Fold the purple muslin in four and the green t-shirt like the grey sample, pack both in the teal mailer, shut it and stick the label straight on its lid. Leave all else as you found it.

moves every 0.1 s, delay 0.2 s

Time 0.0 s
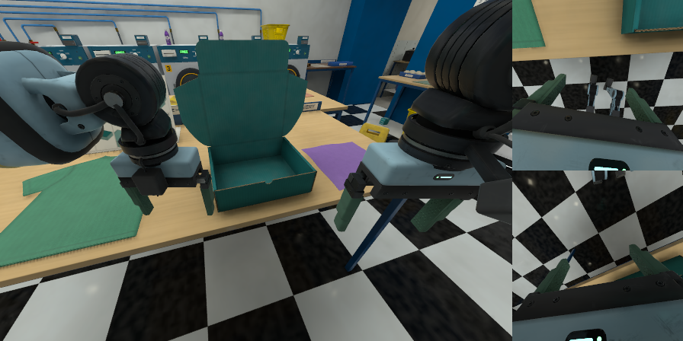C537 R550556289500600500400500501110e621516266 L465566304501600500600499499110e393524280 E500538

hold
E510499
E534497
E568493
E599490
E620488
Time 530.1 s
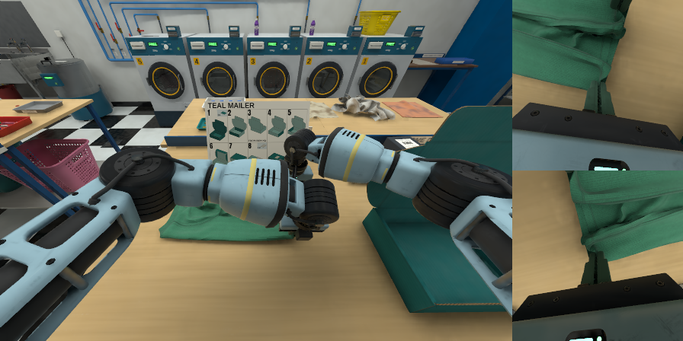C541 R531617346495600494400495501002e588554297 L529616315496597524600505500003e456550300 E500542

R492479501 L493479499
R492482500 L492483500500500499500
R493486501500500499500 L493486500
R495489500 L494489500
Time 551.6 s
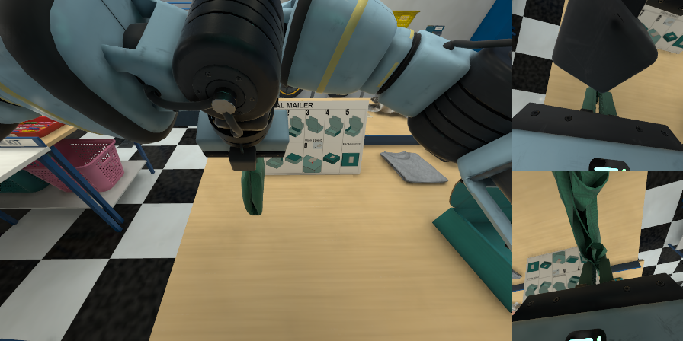C541 R501553346500597523400500501007e565518296 L498552314501587549600500499007e422513293 E500542

B494486500
B492482500
B491479499
B490476499
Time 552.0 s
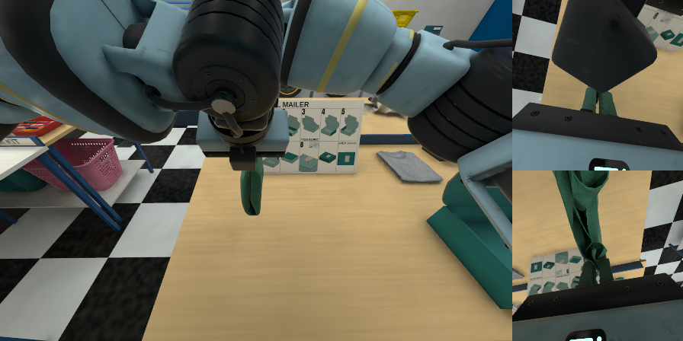C541 R501553346500597523400500501007e564518297 L498552314501587549600500499007e421513294 E500542

B488473500
B487471500
B486468499
B485466499
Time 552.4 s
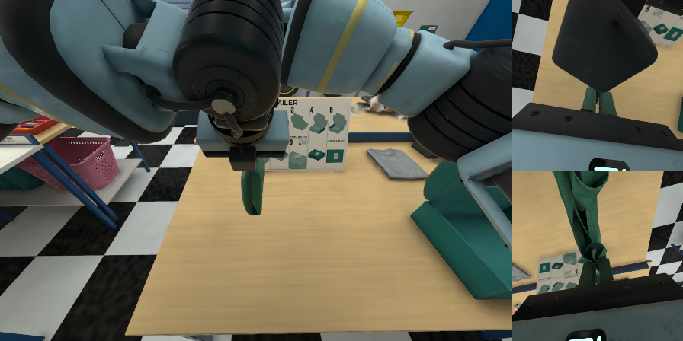C541 R501553346500597523400500501007e565518296 L498552314501587549600500499007e422513293 E500542

B484464500
B484463500
B484462499
B483462499
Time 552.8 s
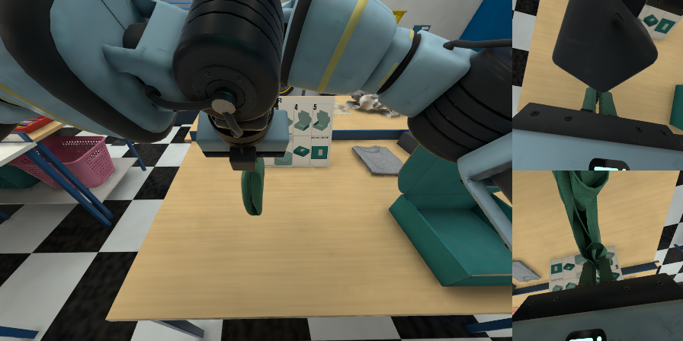C541 R501553346500597523400500501007e565518296 L498552314501587549600500499007e422513294 E500542

B483461499
B483461500
B484463500
B485464499
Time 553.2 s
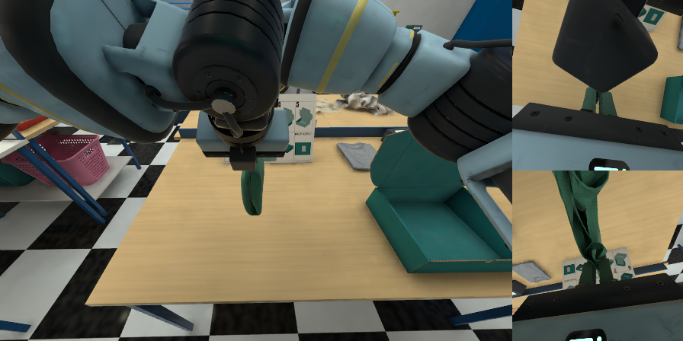C541 R501553346500597523400500501007e563519297 L498552314501587549600500499007e419513295 E500542

B485465499
B485467500
B486469500
B488472499
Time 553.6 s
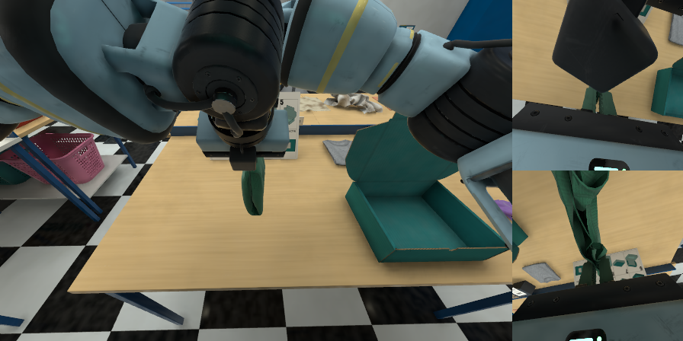C541 R501553346500597523400500501007e563518297 L498552314501587549600500499007e420513294 E500542

B489475499
B491478500
B492481500
B493485500
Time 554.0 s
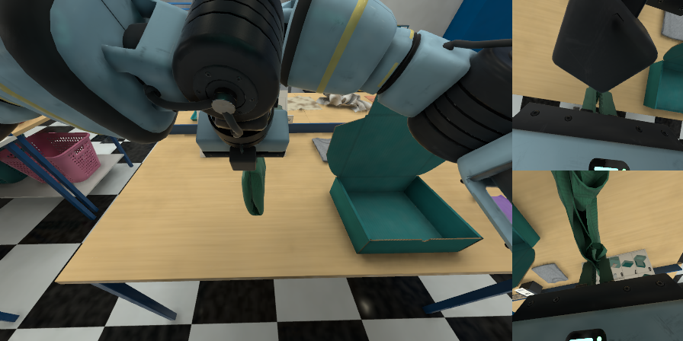C541 R501553346500597523400500501007e563518297 L498552314501587549600500499007e420513294 E500542

B495489500
B497493500
B498496500
B500498500
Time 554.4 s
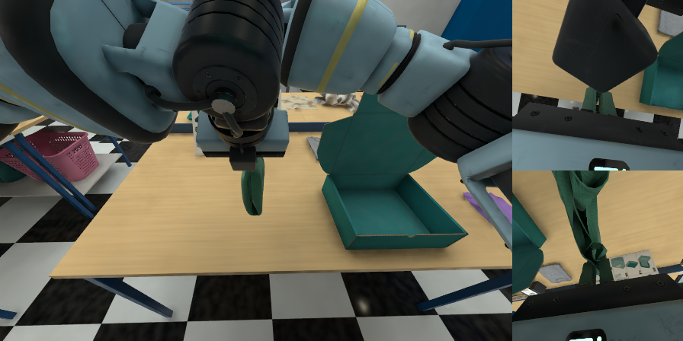C541 R501553346500597523400500501007e565519297 L498552314501587549600500499007e421513294 E500542

B500496500
B500493500
B500489500
B500485500
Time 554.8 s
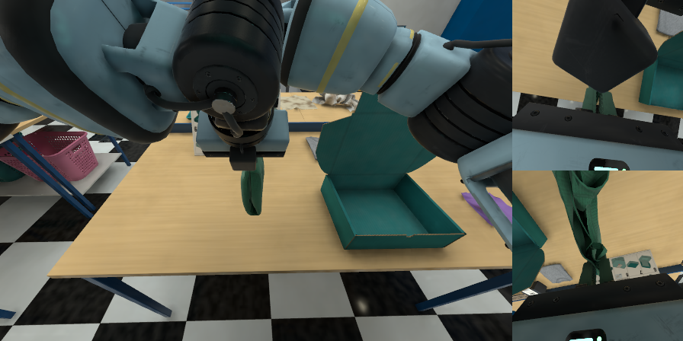C541 R501553346500597523400500501007e565518296 L498552314501587549600500499007e422513293 E500542

B500481500
B500479500
B500476500
B500473500
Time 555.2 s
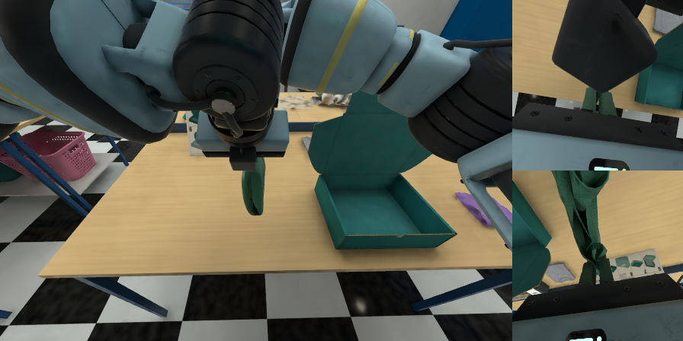C541 R501553346500597523400500501007e564518296 L498552314501587549600500499007e421513294 E500542

B500470501
B500469501
B500467500
B500465500
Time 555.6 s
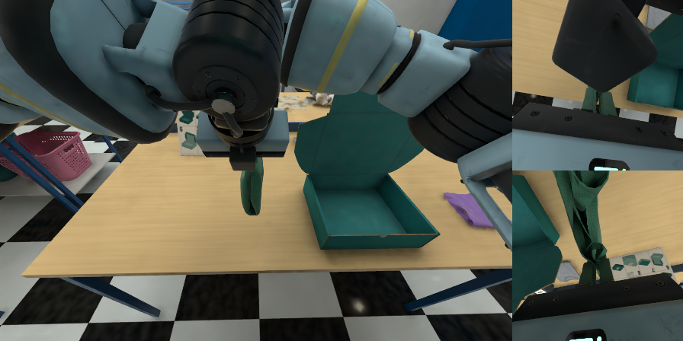C541 R501553346500597523400500501007e563518296 L498552314501587549600500499007e420513294 E500542

B500463501
B500462501
B500462500
B500462500
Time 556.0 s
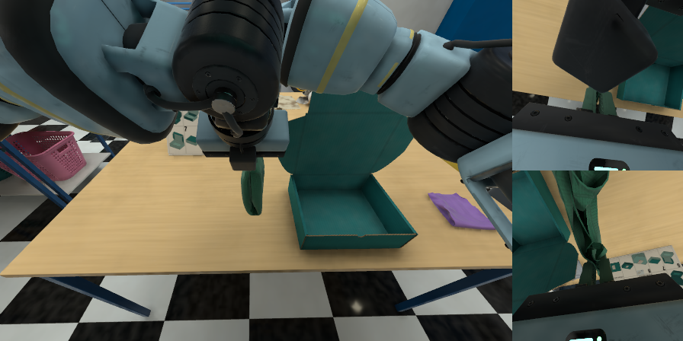C541 R501553346500597523400500501007e563518296 L498552314501587549600500499007e420513294 E500542

B500461501
B500461501
B500462500
B500463500
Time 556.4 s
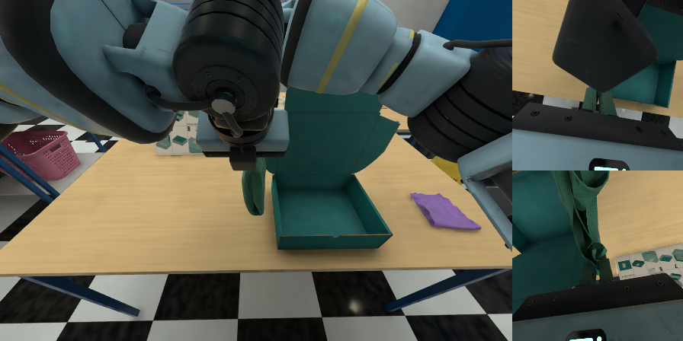C541 R501553346500597523400500501007e563518296 L498552314501587549600500499007e420513294 E500542

B500464500
B500466501
B500467501
B500469500
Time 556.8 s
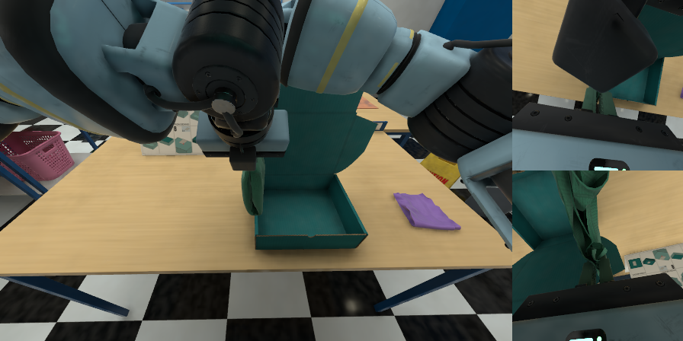C541 R501553346500597523400500501007e563519297 L498552314501587549600500499007e420513294 E500542

B500471500
B500475500
B500477500
B500480500
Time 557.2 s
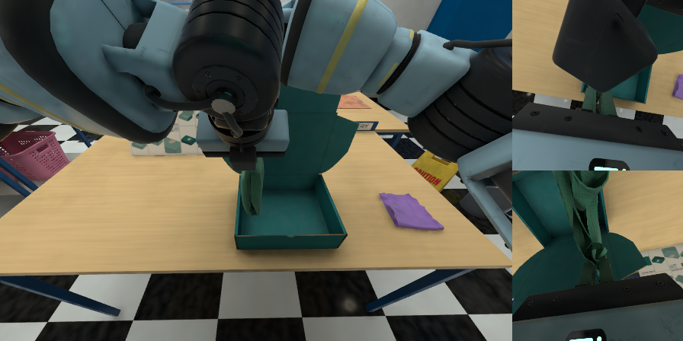C541 R501553346500597523400500501007e565519297 L498552314501587549600500499007e421513294 E500542

B500483501
B500487501
B500491500
B500494500
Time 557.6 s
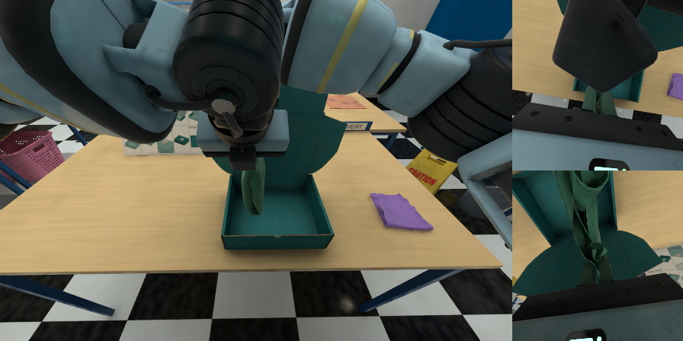C541 R501553346500597523400500501007e564519297 L498552314501587549600500499007e421513294 E500542

hold
hold
hold
hold
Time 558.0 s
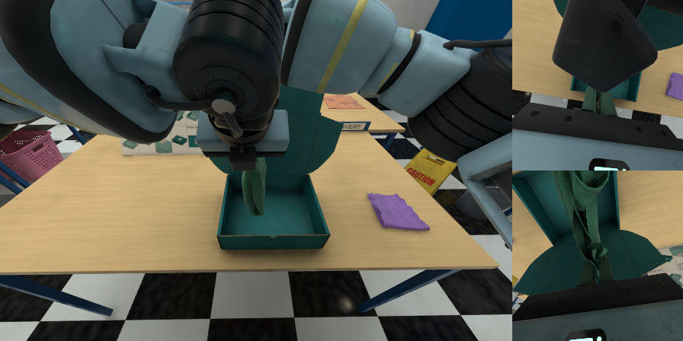C541 R501553346500597523400500501007e565519297 L498552314501587549600500499007e421513294 E500542

hold
hold
hold
hold
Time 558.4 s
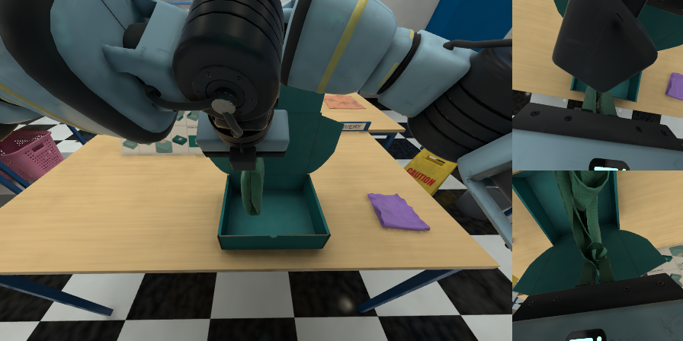C541 R501553346500597523400500501007e565518296 L498552314501587549600500499007e422513294 E500542

hold
hold
hold
hold
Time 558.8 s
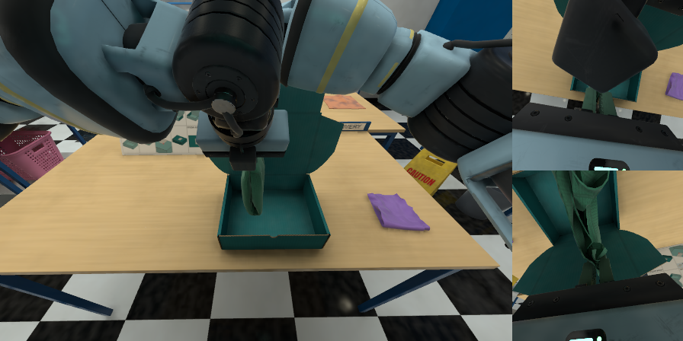C541 R501553346500597523400500501007e565518296 L498552314501587549600500499007e422513294 E500542

hold
hold
hold
R498503501 L498503501
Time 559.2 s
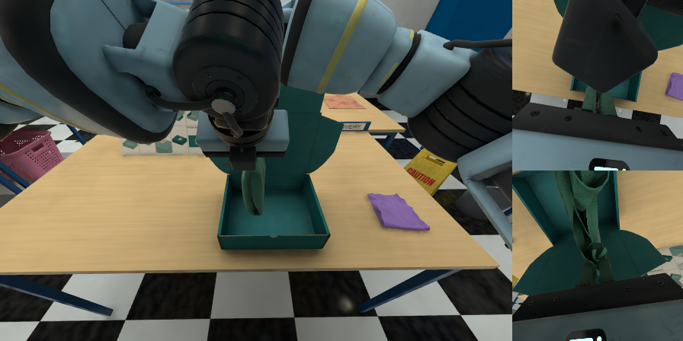C541 R501553346500597523400500501007e565518296 L498552314501587549600500499007e422513294 E500542

R495506502 L496506502
R493509503 L494509503
R493510503 L494510504
R492512504 L493512504
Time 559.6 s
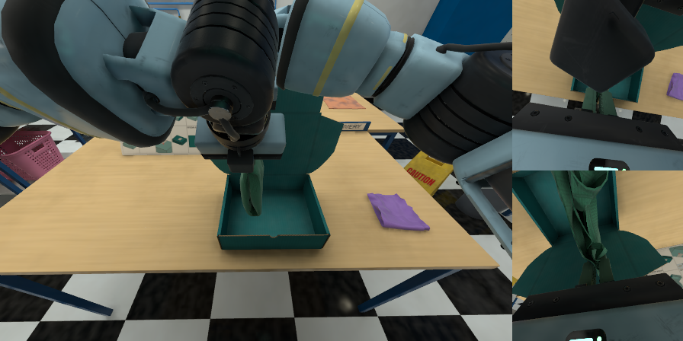C541 R499555346500597523400500501007e564519297 L497554315501587549600500499007e421514294 E500542

R491514504500499500500 L492514504500499500500
R490517504 L490517505
R490519504 L490519505
R489520504 L491520504
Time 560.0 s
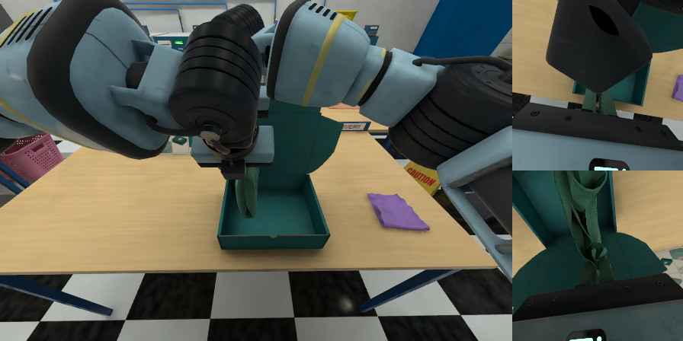C541 R496560348500597523400500500007e561522297 L493559317500587549600500500007e417517294 E500542

R490520503 L491520503
R492520503 L492521502
R493521502 L493521502
R494519502 L494519502
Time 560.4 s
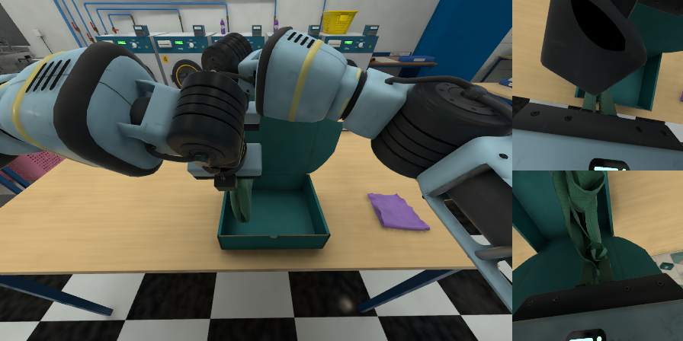C541 R491569350500597523400500500007e557526298 L489568318500587549600500500007e413523295 E500542

R494517501 L494517501
R495514501 L495513501
R496512500 L497512500
R498510500 L498510500
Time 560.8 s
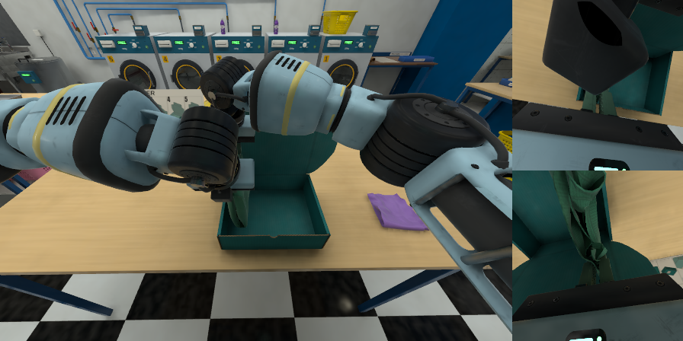C541 R489577350500597523400500500007e554531299 L487576319500587549600499500007e410528295 E500542

R499508500 L498508500
R499504501 L498505500
hold
L500500500
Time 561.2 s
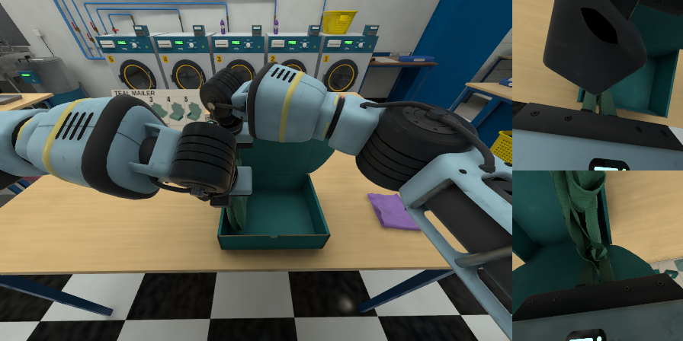C541 R488581350500597523400500500007e554533299 L486580319500587549600500500007e409530295 E500542

hold
hold
hold
hold
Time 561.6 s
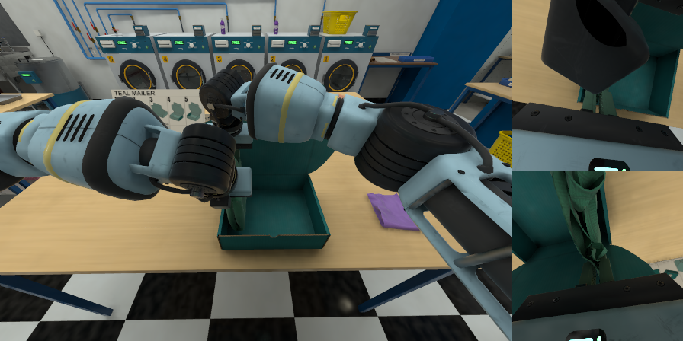C541 R488581351500597523400500500007e553533299 L486580319500587549600500500007e409531295 E500542

L501499500
hold
hold
hold
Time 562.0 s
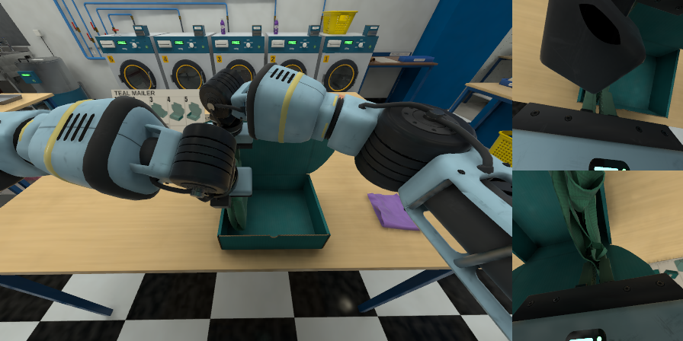C541 R488581351500597523400500500007e553533299 L486580319500587549600500500007e409531295 E500542

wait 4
R500503499500499501500 L500503499500499501500
R500506499 L500506499
R501508500500500501500 L500508500500499501500
R500507500500500501500 L500508500
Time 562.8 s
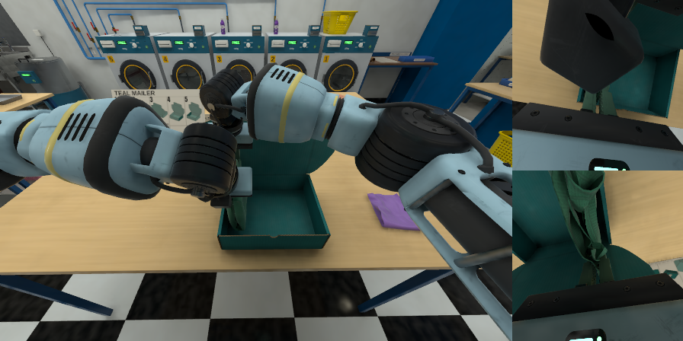C541 R488582351500597523400500499007e554533299 L486581319500587549600500500007e410531295 E500542

R501508500 L501508500501499501500
R501508500500500502500 L501507500
R502507500 L501507500500499502500
R503506500500499502500 L502507500
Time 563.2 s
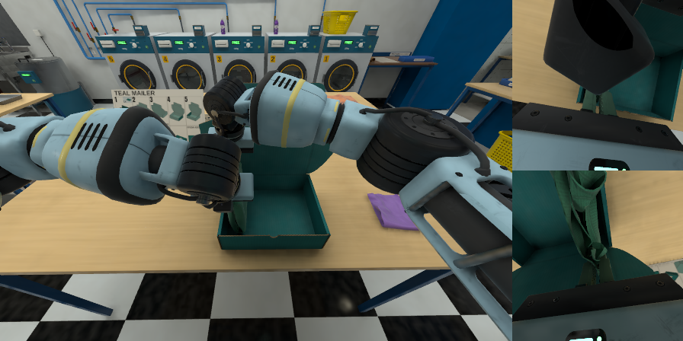C541 R488585350498597523400499499007e556536300 L486585319498587550600501502007e411533296 E500542

R504506500499499502500 L504506500500499502500
R506506500499499503500 L506505500500499503500
R511504500500499503500 L510504500500498503500
R516503501500499504500 L515504500500498503500
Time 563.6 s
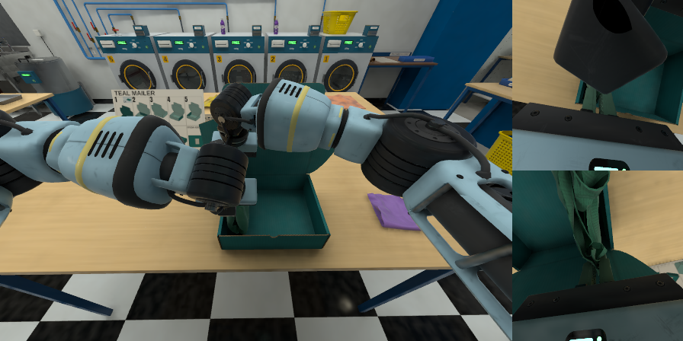C541 R489588350496597522400496498007e558537300 L487587319495587549600504503007e414533297 E500542

R519503501500499504500 L520504499500498503500
R522504500500499504500 L522504500500498503500
R522505500500499504500 L522504500500498504500
R522506501500499504500 L522506500500498504500
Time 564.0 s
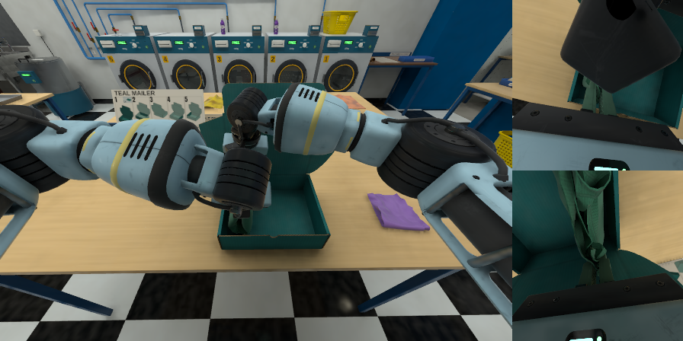C541 R495590351490597522400491497007e567539300 L493589319490587549600508506007e423534299 E500542

R521507501500499504500 L522508500500498503500
R521509501 L521509500500499502500
R520511500499500503500 L520510500500499502500
R519512500499500503500 L519512500500499502500
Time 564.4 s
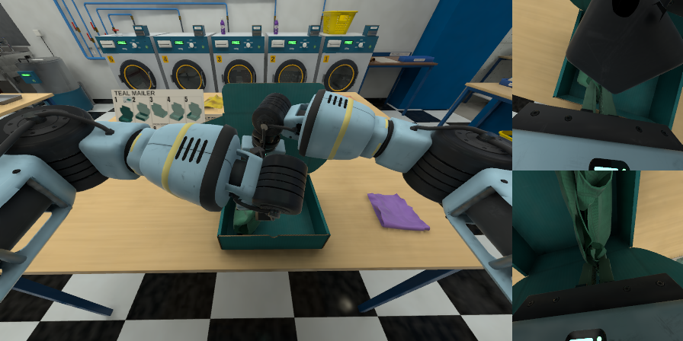C541 R506593351484596522401484495007e582543299 L504592319483586548599514509007e439535301 E500542

R519512501500499503500 L518513500500499502500
R516512501 L516512500501499502500
R514512500500500501500 L514511500
R512512500 L512511500
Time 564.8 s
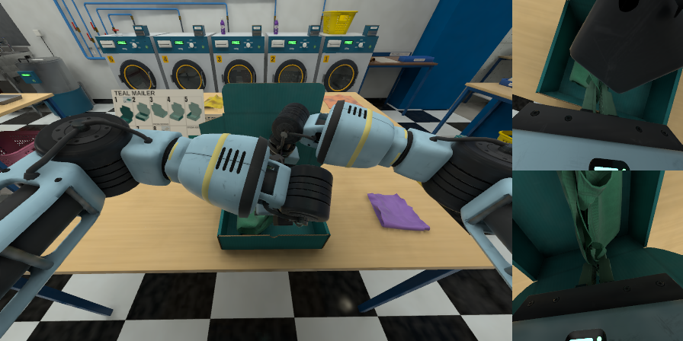C541 R513597351480596522402481495007e588546297 L511597319480585548598517510007e447538301 E500542

R511511500 L511510500
R510509501 L510510499
R509509501500500499500 L509510499
R508509500 L508509500500501499500
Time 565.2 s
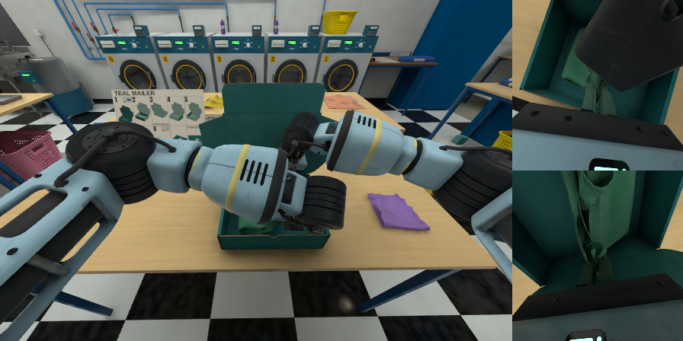C541 R519602350479595522402480495007e593549295 L517601319479585549598518511007e453541300 E500542

R507508500 L506507501
R506507500500500499500 L506507500
R504507500 L505507499500500499500
R504506500 L504506499
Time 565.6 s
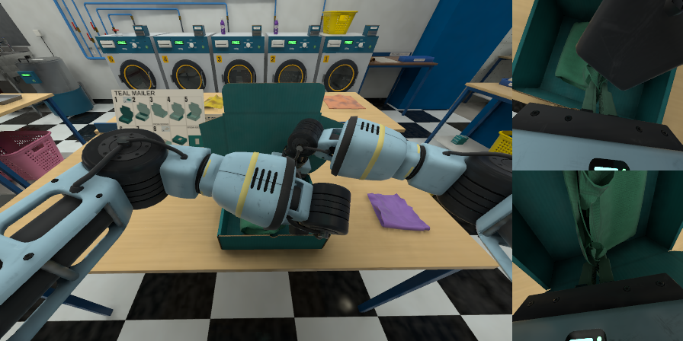C541 R523606351480596521402481495007e596551294 L520605319480585549598517510007e456543300 E500542

R503506501 L503506500
R503505501 L503505500
R503505500501501499500 L502505500
R502505500 L502504500500501499500
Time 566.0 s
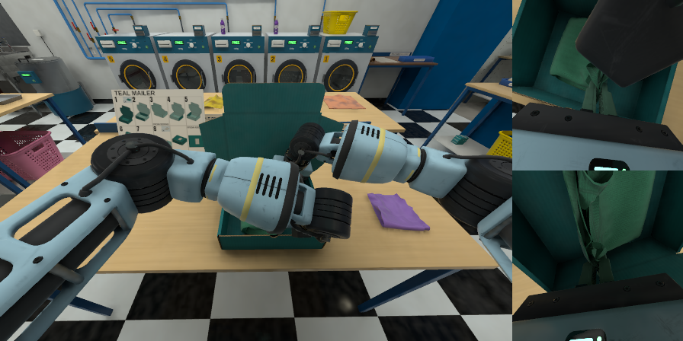C541 R524609351481596521402482495007e596552294 L522608319481585549598516510007e458545299 E500542

R501503500500500500500 L501503500
hold
hold
hold
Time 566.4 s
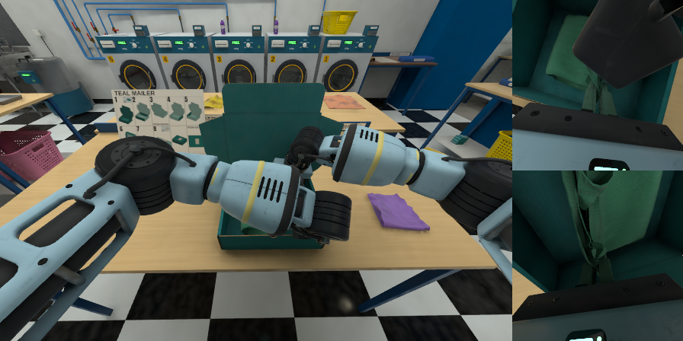C541 R525611351482596522402483495007e597552294 L523610319482585549598515509007e458546299 E500542

R504507501500501497500 L505507500499501498500
R508515501500502494500 L510514501498503495500
R508517501500502492500 L510516501498504493500
R506514501500502492512 L507513501500504493512
